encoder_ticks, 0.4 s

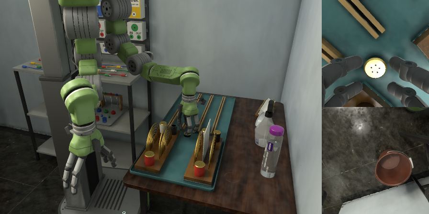R joints 70 -31 81 65 114 155 -17, 202 -536 154, 0 0 -100, 48 88 0, 126, tips 18 -74 147, 18 74 147, -18 74 147, -18 -74 147. L joints -34 -3 54 47 138 121 -63, 456 -51 39, 0 0 -100, 57 -82 0, 31, tips 19 24 146, 18 -24 146, -18 -24 147, -18 24 146. Torso joints 660. Base. Camera 511 -1138 698, -14 88 -45, 99 16 -1
2847,1698,2972,2787,3346,3809,1850,126,18,-74,147,18,74,147,-18,74,147,-18,-74,147,1666,2009,2662,2587,3622,3426,1329,31,19,24,146,18,-24,146,-18,-24,147,-18,24,146,660,0,0,2048

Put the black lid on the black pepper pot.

2847,1697,2978,2783,3343,3813,1847,126,18,-74,147,18,74,147,-18,74,147,-18,-74,147,1666,2014,2640,2575,3650,3379,1357,31,19,24,146,18,-23,146,-18,-24,147,-18,24,146,659,0,0,2048
